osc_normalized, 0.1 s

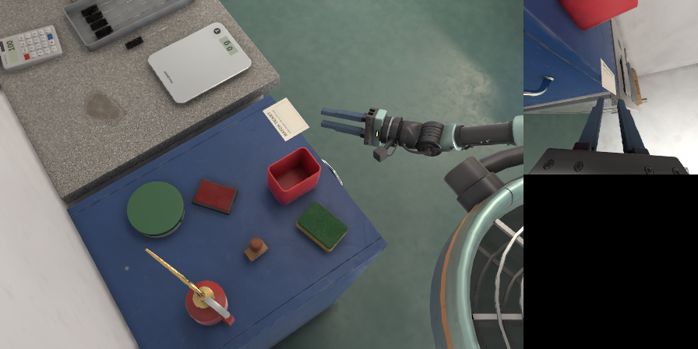R 631 31 19, 80 55 -25, 39 -16 91, 25. Camera 235 485 1020, 33 -22 -92, -55 -83 0

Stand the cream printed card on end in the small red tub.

[-0.013, 0.014, -0.022, -0.038, -0.103, 0.019, 0.38]
